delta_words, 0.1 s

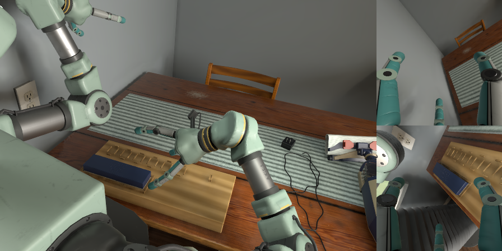R -42 484 585, -77 58 26, 55 81 -18, 142, tips 0 -82 146, 71 41 146, -71 41 147. L -252 201 877, 27 31 91, 94 10 -32, 142, tips 0 82 147, 71 -41 147, -71 -41 147. Camera 675, 5 55 84, 100 -9 0

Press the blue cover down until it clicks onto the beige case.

done
